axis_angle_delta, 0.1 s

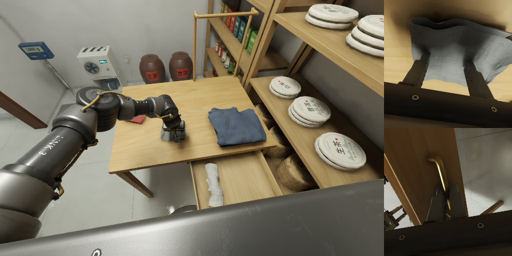R 108 -262 714, 84 0 -54, -54 -2 -84, 8. L 601 13 818, 33 -4 -94, 14 99 1, 56. Base. Head -9 54. Camera 120 -11 1503, 58 -9 -81, -15 -99 0

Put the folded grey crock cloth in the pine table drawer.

right position: 0.0 0.0 0.0; rotation: 0.80 0.30 -0.52 0.2; gripper: 0.0
left position: -2.6 -0.8 -1.0; rotation: -0.12 0.72 0.69 2.2; gripper: 5.6
base: 0.0 0.0 0.0
head: -0.1 0.0
